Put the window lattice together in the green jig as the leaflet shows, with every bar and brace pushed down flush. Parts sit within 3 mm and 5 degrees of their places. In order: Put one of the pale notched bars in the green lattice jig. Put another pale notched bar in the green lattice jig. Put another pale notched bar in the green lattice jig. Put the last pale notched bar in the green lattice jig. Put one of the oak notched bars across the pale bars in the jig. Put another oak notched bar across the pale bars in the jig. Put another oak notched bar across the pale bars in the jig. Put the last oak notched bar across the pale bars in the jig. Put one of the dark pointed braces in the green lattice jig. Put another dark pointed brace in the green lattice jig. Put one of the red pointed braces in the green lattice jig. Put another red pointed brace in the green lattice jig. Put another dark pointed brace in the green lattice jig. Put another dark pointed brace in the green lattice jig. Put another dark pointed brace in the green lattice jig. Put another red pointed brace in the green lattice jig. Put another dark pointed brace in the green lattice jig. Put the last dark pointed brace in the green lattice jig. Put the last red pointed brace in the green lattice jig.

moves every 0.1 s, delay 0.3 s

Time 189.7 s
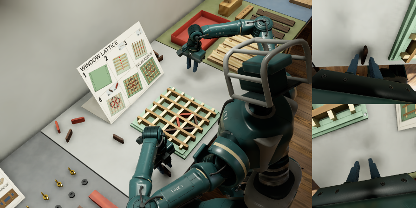C548 R542776558500600500425500566027e617717561 L507787421521598496573487567030e487726349

L500501500
hold
hold
L500500500500500500470
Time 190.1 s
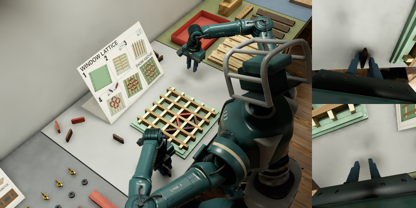C548 R542776558500600500425500566027e617717561 L507789421521598496573487567030e487726349

hold
hold
hold
hold
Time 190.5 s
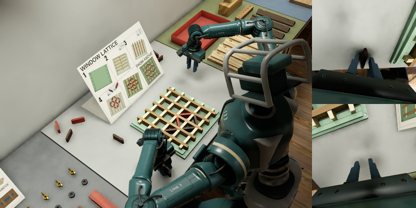C548 R542776558500600500425500566027e617717561 L507789421521598496573487567020e487726349

hold
L500499500
L500495500
L500489500
L500479500
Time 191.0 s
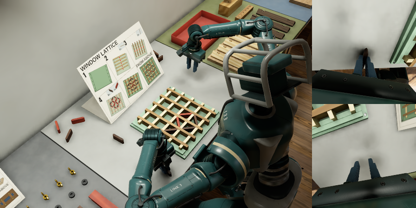C548 R542776558500600500425500566027e617717561 L507789421521598496573487567009e487726349

L499472503500501500500
L498472520500507502500
L497478539500513503500
R500500501 L497485551499516504500e478464564
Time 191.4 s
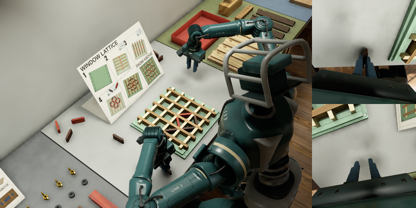C548 R542776558500600500425500566027e617717561 L507783421521598497573487567009e487724349

L496490553499516504500e484469566
L496493553499517504500
L495495554499517504500
L495498554499517504500
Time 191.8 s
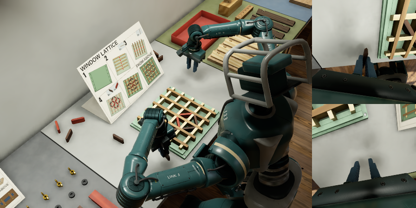C548 R542776558500600501425500567027e617717561 L506775437516598492584491553009e479711372

L495500553499517503500
L496504550499516503500
L496506545498514503500
L496508532499510502500
